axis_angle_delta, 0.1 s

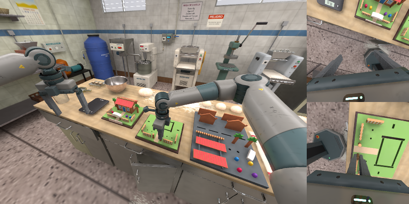R 525 -86 67, -1 -1 -100, 89 -46 0, 11. L 575 366 252, 0 0 -100, 0 -100 0, 128. Base. Camera 144 -6 594, 81 -7 -58, -9 -100 0

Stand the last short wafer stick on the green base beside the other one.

right position: 0.0 0.0 -0.7; rotation: 0.12 -0.96 0.26 0.1; gripper: 0.8
left position: 0.0 0.0 0.0; rotation: 0.69 -0.73 0.01 0.1
base: 0.0 0.0 0.0
